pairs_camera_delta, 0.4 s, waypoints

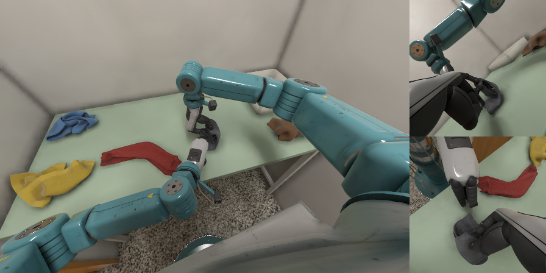R 13 -26 568, 62 30 72, -72 59 37, 4, tips 14 34 125, 21 53 126, 4 54 125. L -5 51 523, 11 9 99, -15 99 -8, 0, tips 21 -44 80, 17 -47 124, 6 -44 75. Base. Head -22 52. Camera 1306, 0 -61 -79

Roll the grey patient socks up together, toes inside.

R: position x=-21 y=+18 z=+9 rotation rx=+0.4 ry=-1.9 rz=-4.3 grip=-4 thumb thumb_x=+3 thumb_y=+24 thumb_z=-9 index index_x=-2 index_y=-15 index_z=-7 middle middle_x=+1 middle_y=-7 middle_z=-3 | L: rotation rx=+0.0 ry=+0.5 rz=+0.6 thumb thumb_x=+0 thumb_y=+0 thumb_z=+0 index index_x=+0 index_y=+0 index_z=+0 middle middle_x=-1 middle_y=+0 middle_z=+1 | base forward=+0 left=+0 turn_left=+0.0 | head pan=+0.2 tilt=+0.0
